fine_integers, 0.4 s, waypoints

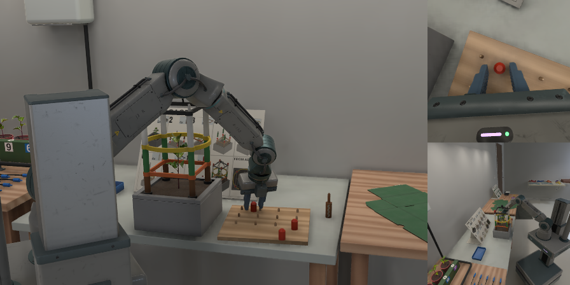R 299 -599 776, 43 -9 -90, -18 -98 1, 36. Base. Camera -1090 135 1367, 89 -39 -24, -40 -91 -3
29938,-59903,77566,30026,-2687,6963,3556,0,0,0

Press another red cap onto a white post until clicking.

30035,-59900,77542,30023,-2677,6955,0,0,0,0
